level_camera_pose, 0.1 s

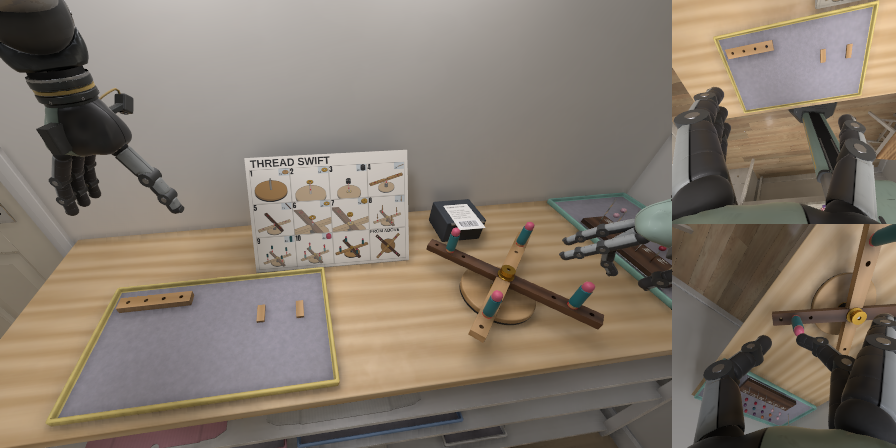R 509 396 342, -1 100 0, -80 -1 61, 28, tips 0 -24 145, 23 97 134, 0 22 146, -23 98 133. L -316 259 370, 0 100 0, 99 0 -11, 126, tips 0 76 145, 23 -74 147, 0 -74 147, -23 -74 147. Base. Camera 614, 0 64 77, 100 0 0
R627599336499600500420499561028t500500500i500500500m500500500r500500500 L421565342500600500599500489126t500500500i500500500m500500500r500500500 B500500500

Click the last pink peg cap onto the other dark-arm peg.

R628596333499600500420499561028i500504497r500503498 L421565343
